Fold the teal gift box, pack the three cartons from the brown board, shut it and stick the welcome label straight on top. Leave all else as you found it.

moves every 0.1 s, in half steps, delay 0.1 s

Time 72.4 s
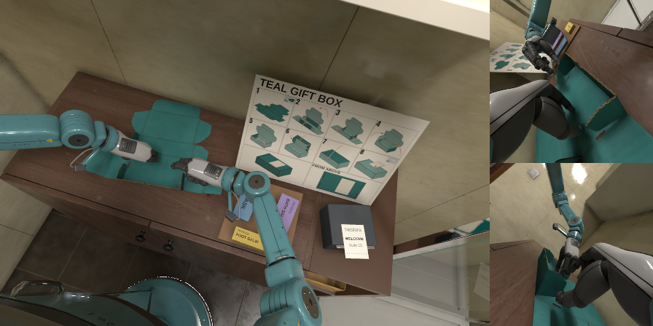C565 R474687325440575528432434530029t515517624i515577625m507543574e538653241 L444696340503596527401499513014t516472625i514431626m507457574e359622306

R495494452501528502500e538504426
R480496452498524501500
R468498469498516501500 Li501492501
R463498490501510502500
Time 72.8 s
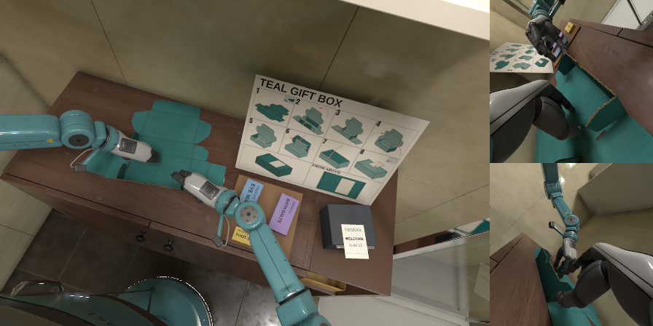C565 R474685316447575540440434544029t515517624i515577625m507543574e546654226 L444696340503596527401499513014t515473625i514431626m507457574e359622306

R466498507501506502500 Li501493501
R476500518500504500500
R490502527 Li501493501
R501502529 Li501494501
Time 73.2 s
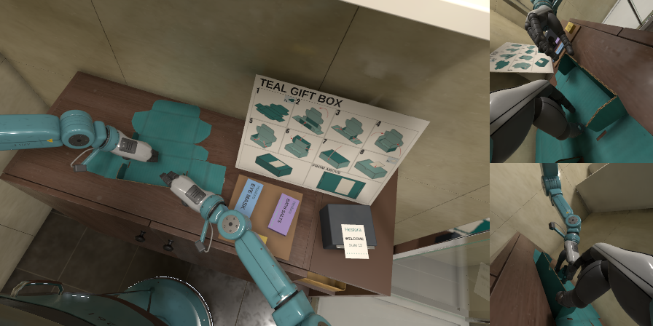C565 R467684316448574543443433547029t515517624i515577625m507543574e545654227 L444696340503596527401499513014t515473625i515432626m507457574e359622306

R503500518
R505500504 Li500495501
R519498486t501500500 Li500495500
R535496477
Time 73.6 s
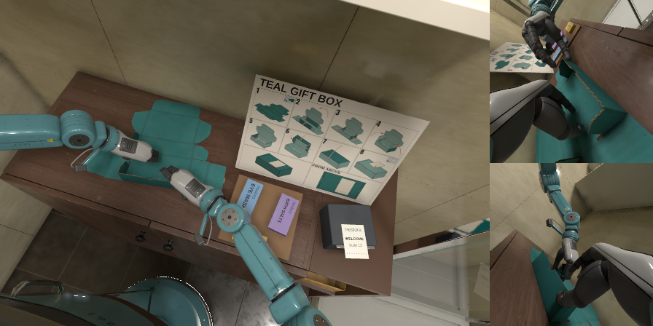C565 R467684319449574543443433547029t515517624i515577625m507543574e544654229 L445696340503596527401499513014t515473625i515432626m507457574e359623306

R550496481
R553494491 Li501497501
R533498498
Rt499500500 Li501498501
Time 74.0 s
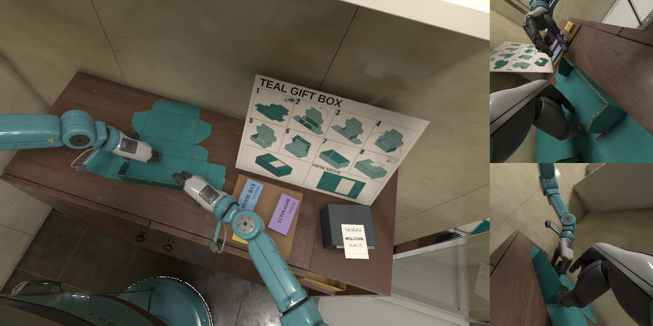C565 R477683315449574543443433547029t516517624i515577625m507543574e548653222 L444696340502596527401499512014t515473625i515431625m507457574e360622306

hold
Li501498501
R501502509t500504500i500496500 Lt501500499i501499501
R509506530498500497500t500509500i500491500e500494527 L496522498
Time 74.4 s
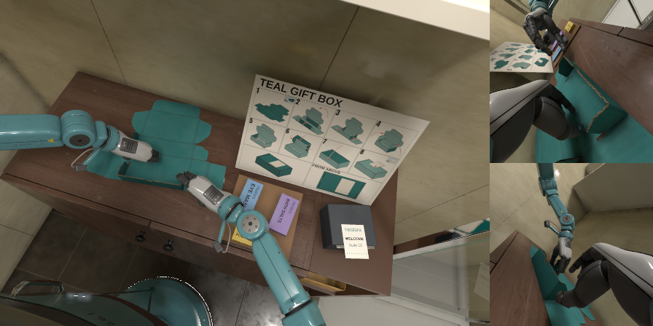C565 R478683315449574543443433547029t515517624i515577625m507543574e548653222 L445696340502596527401499512014t515473625i515432625m507457574e360622306

R519512553495500494500t500504500i500496500e497490547 L498524497
R526516573493500493500t500499500e486490562 Li501499501
R531518587491500491500t500503500i500496500e477488574 Lt499500501
R532518593491500491500e470484581 Li500497502
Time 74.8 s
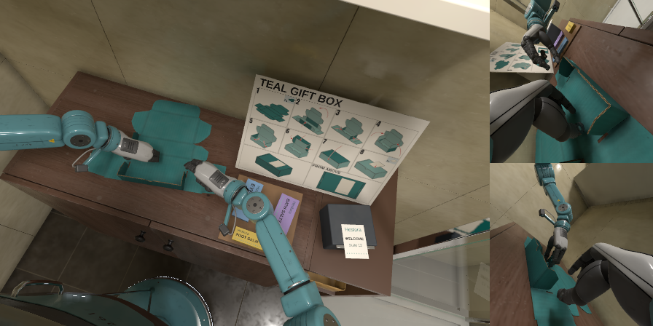C565 R482686327452578540440437550022t515521624i515572625m507543574e547652231 L445696340503596527401499513012t516473624i515434625m507457574e360623306

R532520588493500490500i500495500e464480580
R526520577493502490500t500504499i500496499
R519522560494502492500t501514496i502486496m500500497
R508530539t500502500i500500501m499500500
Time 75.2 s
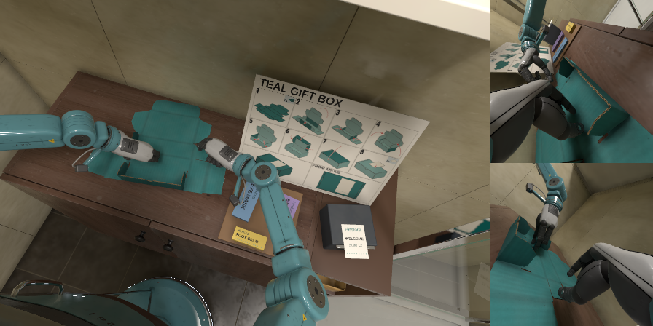C565 R488690344457583536436444553013t515527624i515565625m507543574e539648248 L445696340503596527401499513012t515473625i515435626m507457574e360623306

R500532520t500504499i500496499m500500499 Li500495501
R499520508t500494502i499507502m500500501
Rt500496501m500500501
R501502502499500498500
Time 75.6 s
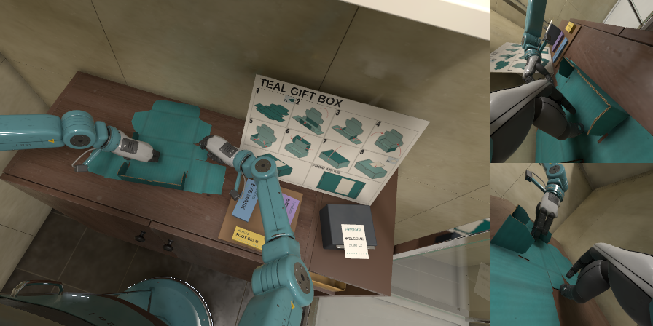C565 R488694348458583535436445553011t515529624i515565625m506543574e532647254 L445696340503596527401499513012t515473625i515435626m507457574e360623306

Lt501500500i501495501
hold
Li501494501
hold
R501504502
Li500494501
hold
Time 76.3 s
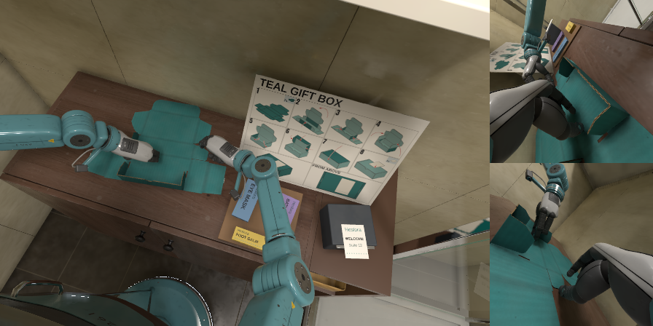C565 R489694348458584535435445553012t515528624i515566626m506543574e532647254 L445696340503596527401499513012t515472624i515434625m507457574e360623306

hold
R490502503 L495526496t500501500
R481502504t500498501
hold
R492506503t500499501 Lt501501500
hold
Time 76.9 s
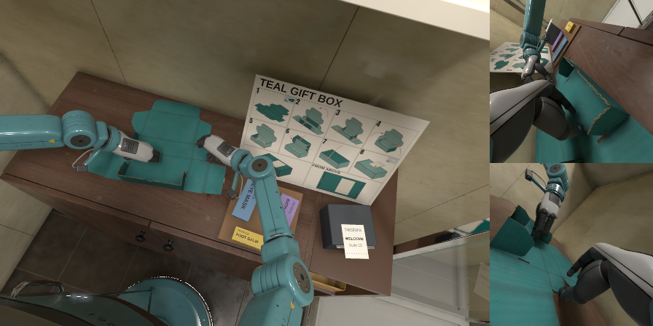C565 R487694348458584535435446553014t514526625i515566626m506543574e532647254 L445696340502596528401499512012t515473624i515434625m507457574e360623306

R495506504t501501500
R495502504 Lt501501500
R495498504t502502500
R494490502
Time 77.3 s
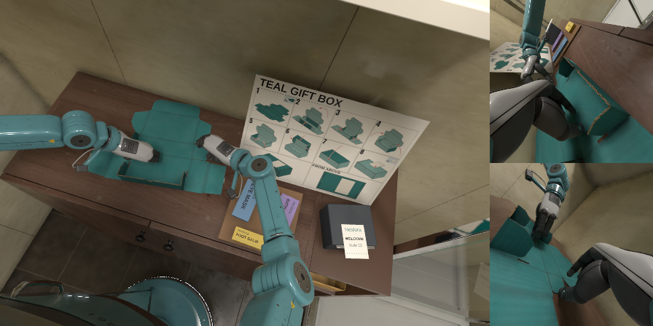C565 R486694348459584535435446553015t513525625i515566626m506543574e532647254 L445696340503596527401499513012t515473624i515434625m507457574e360623306

R492482503t503504500
R488478504
R484474505t504506499 Li501493501
R478474504t505508498 Li501493502
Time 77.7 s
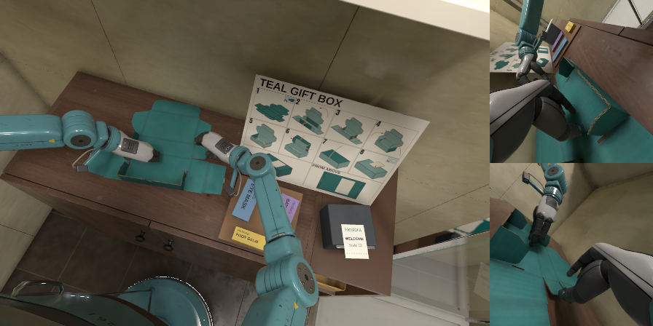C565 R485690348459584535435446553018t513522626i515566626m506543574e534646253 L445696340503596527401499513013t515473624i515435625m507457574e360623306

R474478504t505509498 L495524496i501492502
R470484507t505509498
R475490506t506509498 Li500492502
R502490503
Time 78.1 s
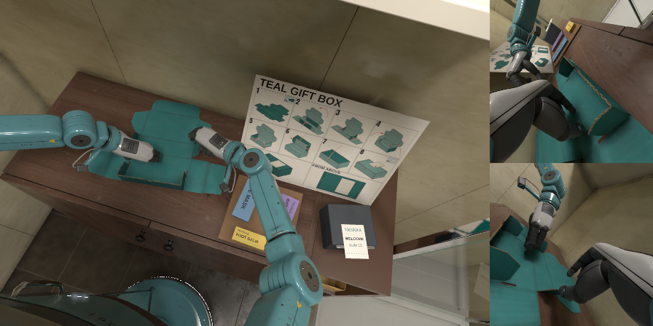C565 R481685349459584535435446553010t516529624i515566626m506543574e536645254 L445696340503596528401499512013t515473624i516435625m507457574e360623306

R532490499t502502500e520492493
R540504498t500499501e517494493 Li500492502
R532522499t497496501 Lt500500501
R522536499t497495501 Li500491502
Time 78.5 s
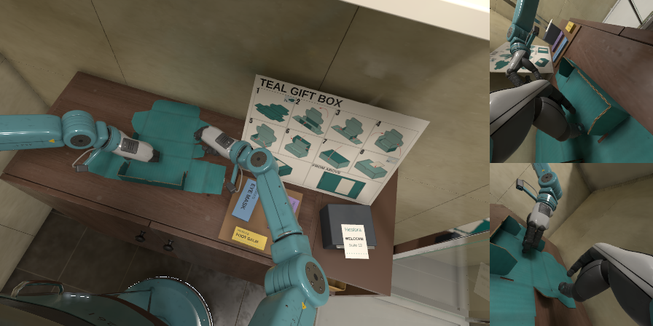C565 R487685348458584535435446553008t519532624i515566626m506543574e538644253 L445696340503596527401499513013t515473624i515435625m507457574e360623306

R517540500
R513528501 L495526496
R506512501t499499500
hold
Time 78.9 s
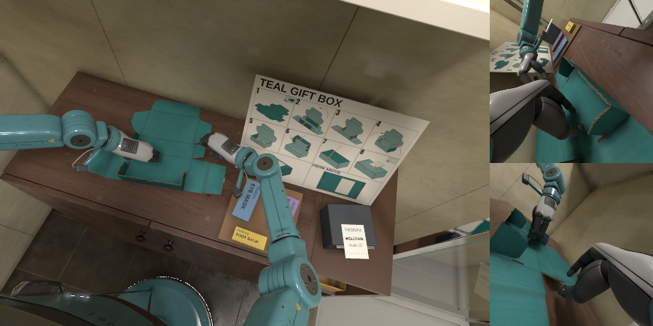C565 R490691348458584535435445553012t516528624i515566626m506543574e535646253 L445696340502596527401499512012t515473625i515434625m507457574e360623306

R500502503
R501504504
R501514504
R498524504500502500500 Lt500501500
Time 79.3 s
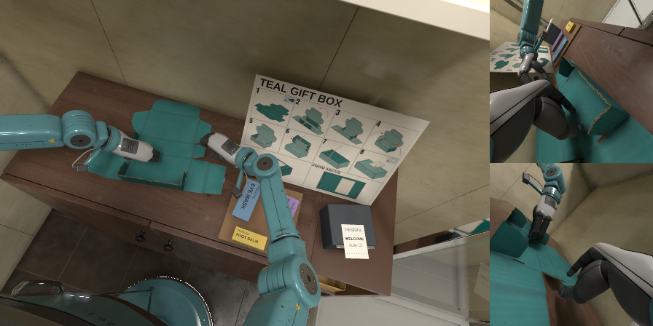C565 R490691348458584535435445553013t515527624i515566626m506543574e535646253 L445696340502596527401499512012t515472625i515434625m507457574e360623306

R485520506 Li500491501
R473508507
R471494508 Lt500501499
R477486506
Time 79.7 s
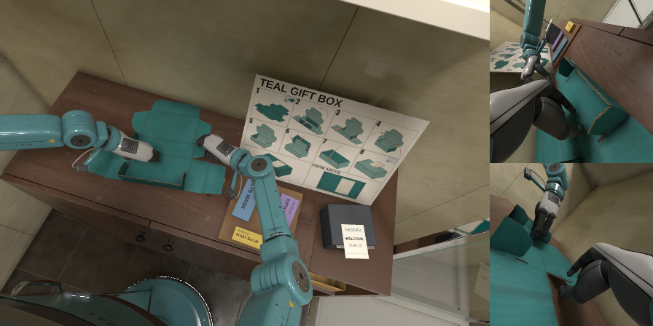C565 R486694349458584535436445554013t515527624i515566626m506543574e532647254 L445696340502596527401499512012t515472624i515434625m507457574e360623306

R479478505 Lt500501500
R476474505
R472478506
R467486506
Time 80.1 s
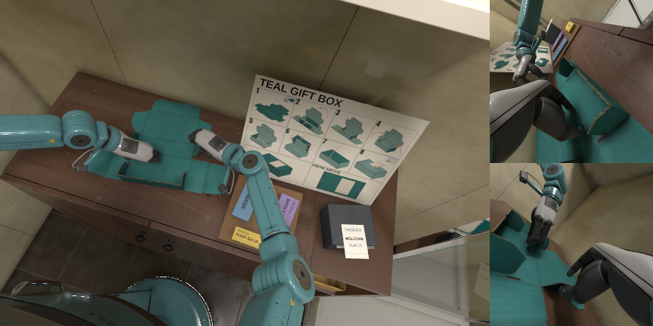C565 R480688350459584535436446554013t515527624i515566626m506543574e532646255 L445696340503596527401499512013t515473624i515434625m507457574e360623306

R463496507
R461502508t500501500 Li499491502
R461512508
R464520509e472500513
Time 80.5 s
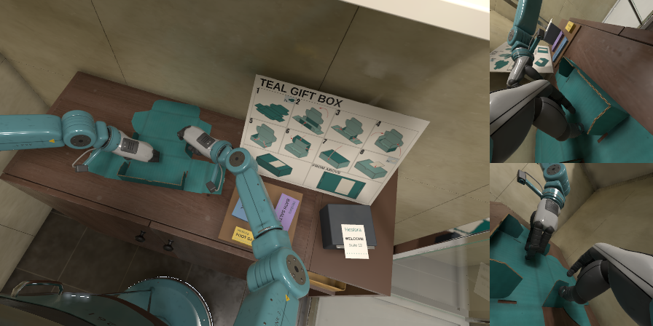C565 R472688351458584535436445554013t515527624i515566626m506543574e530646256 L445696340502596527401499512013t515473624i515434625m507457574e360623306

R470530507e471504511 Li500490503
R479532505
R487524502t501501500
hold
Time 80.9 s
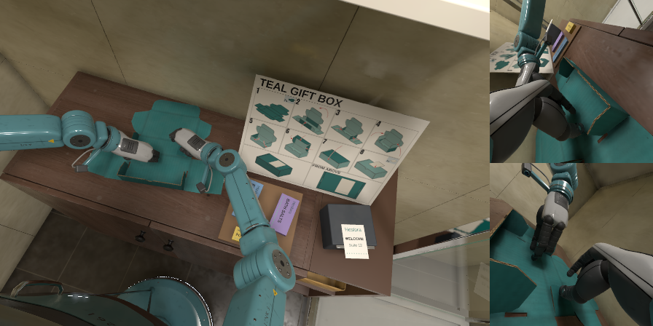C565 R467693351458584536436445554011t514529624i515566626m506543574e524647258 L445696340503596527401499513013t515473624i515435626m507457574e360623306

Li500489501
Rt502497501
Lt500499500
Rt502496501
hold
Rt502495501 Li501489501
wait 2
Rt502495502 Lt500501500
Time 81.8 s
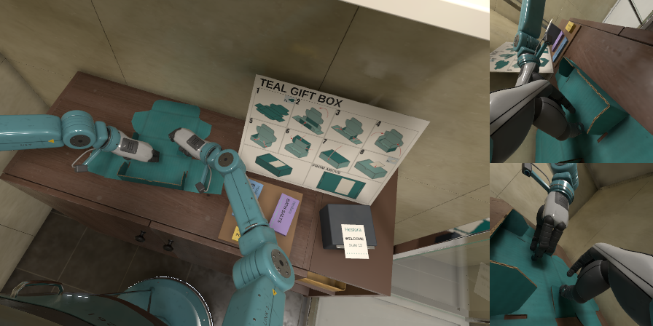C565 R467693352459584536436445554011t515529624i515566626m506543574e523647259 L445696340503596527401499512012t515472624i515433625m507457574e360623306

R501506502t502494502
R507494500 Li500490502
R516482498t502494501
R529474499 Lt500501501
R536476499t499501499
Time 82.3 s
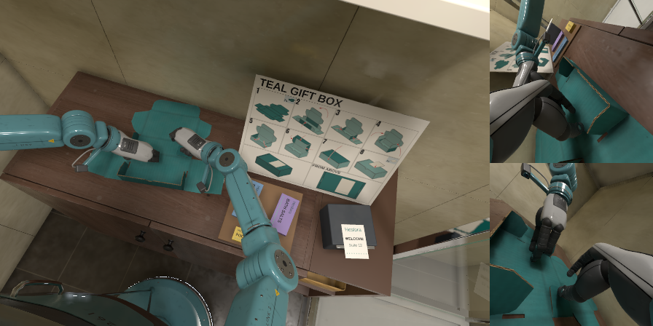C565 R468691351459584535436446554015t516525626i515566626m506543574e526647258 L445696340503596527401499512012t515472624i515433625m507457574e360623306

R539482496t499503499
R541486495 Li500490502
R544486496
R542482497 Lt500502500i500491502
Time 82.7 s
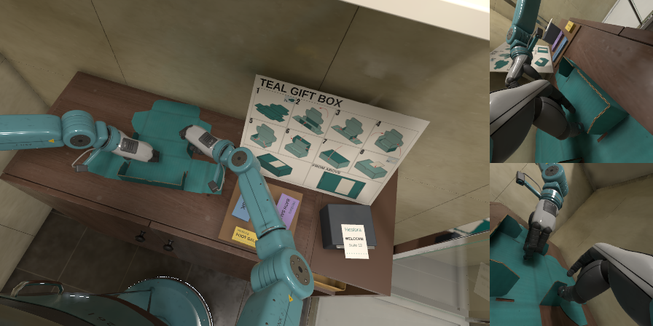C565 R476686350459584536436445554014t516526625i515566626m506543574e532645256 L445696340502596527401499512012t515472624i515433625m507457574e360623306

R526486498
R510496500
Lt499502500
hold
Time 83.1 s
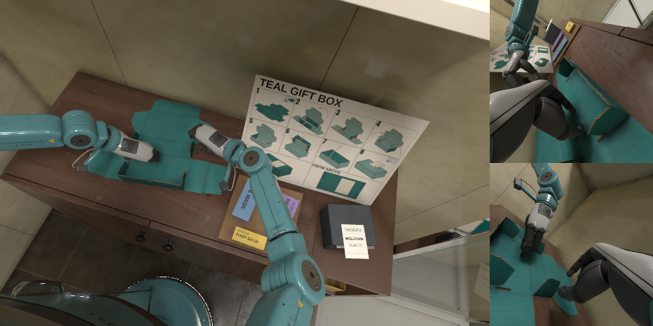C565 R482683349458584535436445554014t516526625i515566626m506543574e536644254 L445696340503596527401499512012t515473624i515434625m507457574e360623306

R506504501
R522510486498496501500
R545516470498492501500 Lt501499500
R566522455500490500500e536504464
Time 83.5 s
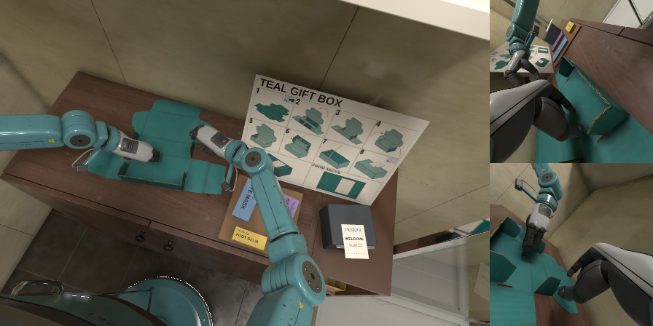C565 R485684347458584534435446553014t516526625i515566626m506543574e539645251 L445696340503596527401499513014t515474624i515434625m507457574e360623306

R576526448500488500500e538502460
R571526451500488500500e530502466
R557528459500490500500 Li500490502
R531532475500494500500 Lt501499500
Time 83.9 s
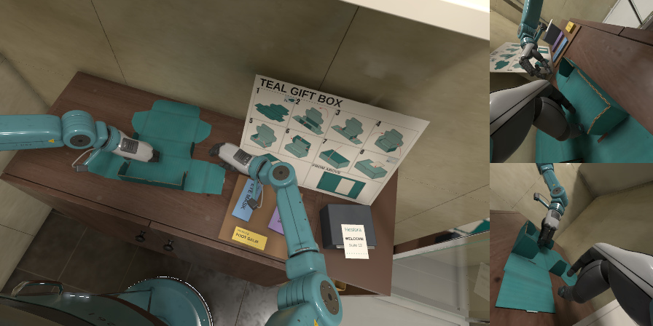C565 R498689337455584531431445548014t516526625i515566626m506543574e545645245 L445696340503596527401499513013t515474624i515434625m507457574e360623306

R510536490
R500524500497498500500 Lt501499500
hold
Rt499500500 Lt501499500
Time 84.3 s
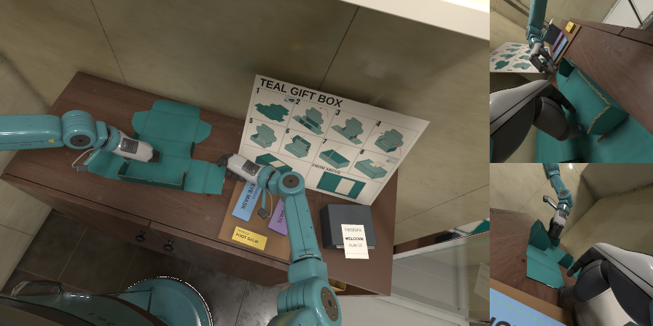C565 R502694333454584530430445546013t516527624i515566626m506543574e544647244 L445696340503596527401499513013t515473624i515434625m507457574e360623306

R501504502500500500500
Li499489502
hold
R500504503
R491504504
R482504506 Li500489502
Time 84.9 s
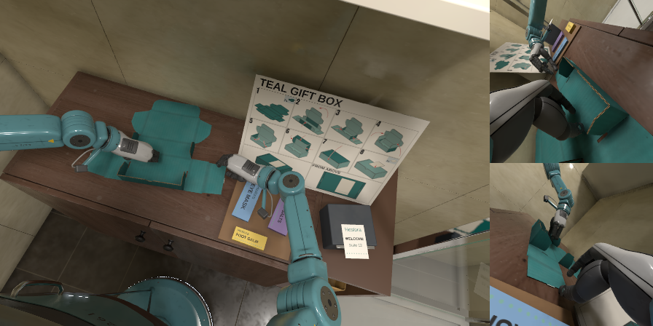C565 R502694333454584530430446546012t515528624i515566626m506543574e544647244 L445696340503596527401499513012t515472624i515434626m507457574e360623306

R484504505
R492504503t500499500
hold
Rt502501500
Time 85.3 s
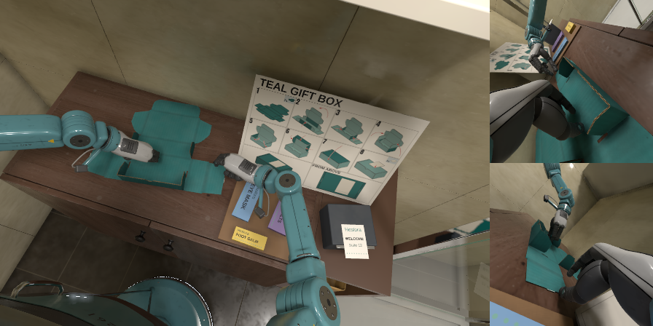C565 R500694333455584530429446546015t513525624i515566626m506543574e544647244 L445696340503596527401499513012t515472624i515434626m507457574e360623306

R497500502t502502500
R497494502 Lt499500500
R495488504t503503500
R492482503t503504500
R488476504 Li501488501
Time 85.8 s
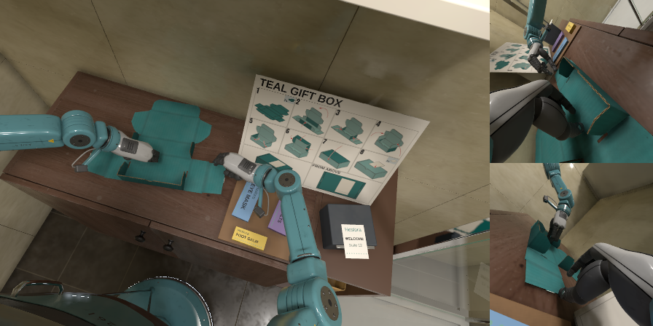C565 R500693334455584530429446546016t513524625i515566626m506543574e544647243 L445696340503596527401499513012t515472624i515434626m507457574e360623306

R484472505t504506499
R479472505t505508499
R472476506t506509498 Lt500501500
R470482507t506510498
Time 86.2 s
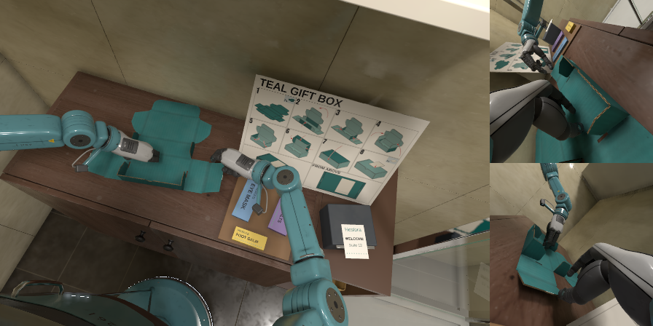C565 R498687334455584530429446546017t513523625i515566626m506543574e546645243 L445696340503596527401499512012t515472624i515434625m507457574e360623306

R472488506t506511498
R488482504e507490503 Lt501501500
R511470502
R517478503t502501500 Li500489502
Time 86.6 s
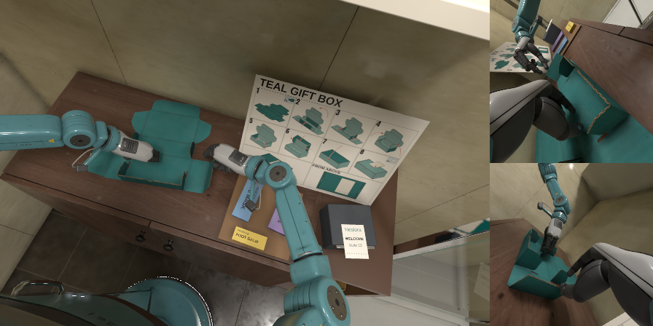C565 R494682334455584529429446546008t517532623i515566626m506543574e547644244 L445696340503596527401499512012t515472624i515433625m507457574e360623306

R507492503t500499500
Rt497495501
hold
Rt497496501 Li499489503
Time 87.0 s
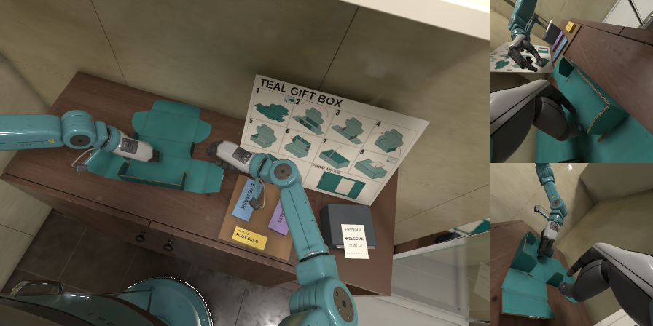C565 R495679334454584530429446546008t518532623i515566626m506543574e549642243 L445696340503596527401499513013t515473624i515433625m507457574e360623306

hold
R493502507500496493500
R479502515503490480500
R469500522504486472500
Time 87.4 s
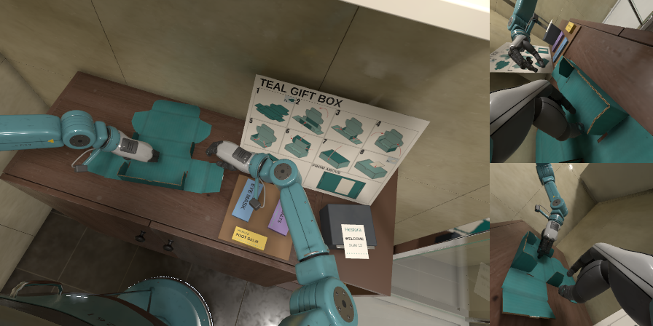C565 R495679335456585529428447545012t515528624i515566626m506543574e549642244 L445696340503596527401499513013t516473624i515434626m507457574e360623306

R468498523505484469500 Li500488501
R468498523505484466500 Lt499500500
R466498525505484466500
R466498525507484468500 Li500488501
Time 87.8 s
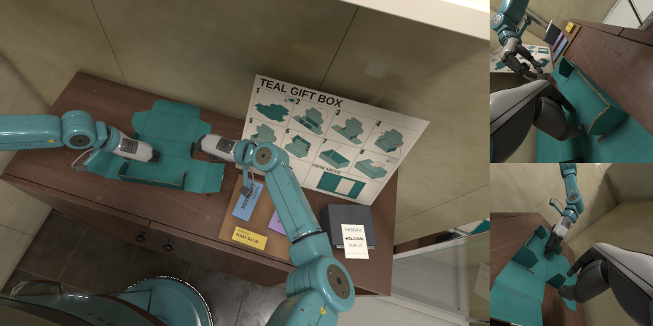C565 R489679339473592529413463534012t515528624i515566626m506543574e546636253 L445696340503596527401499513013t516473624i515434626m507457574e360623306

R466498525507484468500
R466502522505486466500
R470504519504486468500
R474514519504486472500e469476535
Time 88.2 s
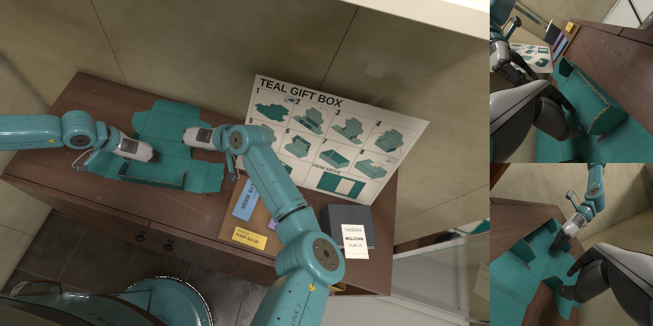C565 R481679344495595532403488520012t515528624i515566626m506543574e538629265 L445696340503596527401499513013t515473624i515434625m507457574e360623306

R477526516503490480500
R484540512502494489500 Lt500500501
R493552507
R500546503 Li501489502
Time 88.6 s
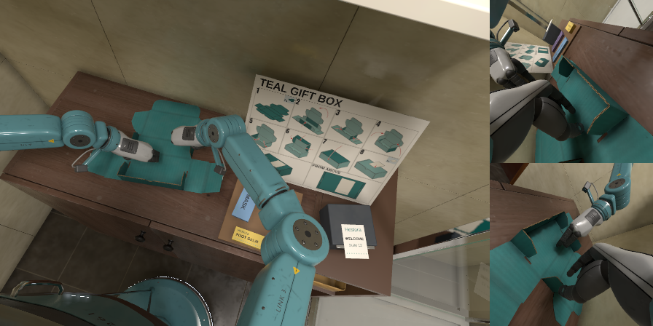C565 R477684347504594534401499514012t515528624i515566626m506543574e533628268 L445696340503596527401499513013t515473624i515433625m507457574e360623306

R501524502 Lt501501500
hold
hold
hold
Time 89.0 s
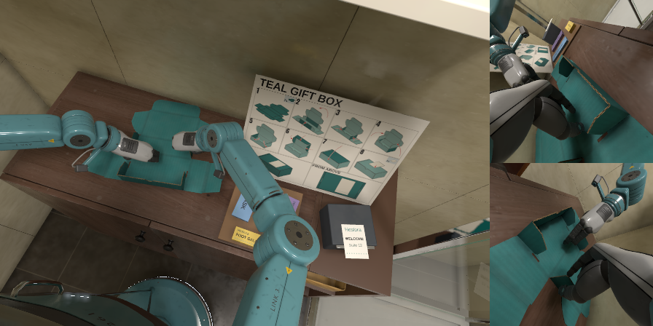C565 R477689347504594534401500514012t515528624i515566626m506543574e531631268 L445696340502596527401499512012t515472624i515433625m507457574e360623306

Rt500506500i500494500 Li500490502
Lt500501500
Ri500494500
Rt500505500i501494500
Rt500504500i501494500
